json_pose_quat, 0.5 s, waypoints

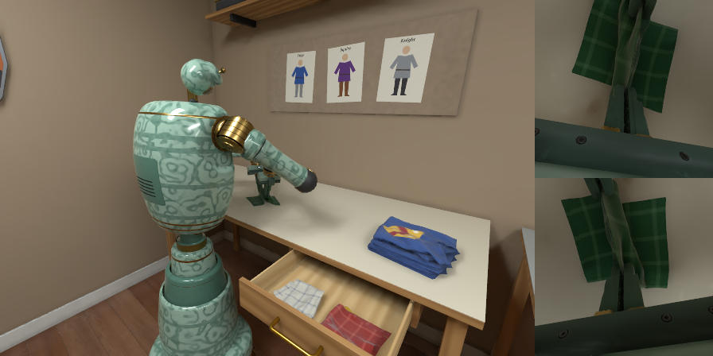R 425 -60 864, 15 30 -94, 87 -49 -1, 3. L 474 33 863, -18 -32 -93, -87 49 0, 3. Base. Camera -522 -881 1320, 73 62 -29, 65 -76 -1
{"right": {"position": [0.425, -0.060, 0.864], "rotation": [0.091, -0.852, -0.496, -0.143], "gripper": 0.003}, "left": {"position": [0.474, 0.033, 0.863], "rotation": [0.161, 0.497, -0.848, 0.092], "gripper": 0.003}, "base": [0.000, 0.000, 0.000]}

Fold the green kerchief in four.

{"right": {"position": [0.426, -0.061, 0.834], "rotation": [0.091, -0.852, -0.496, -0.144], "gripper": 0.001}, "left": {"position": [0.475, 0.033, 0.832], "rotation": [0.161, 0.500, -0.846, 0.093], "gripper": 0.005}}
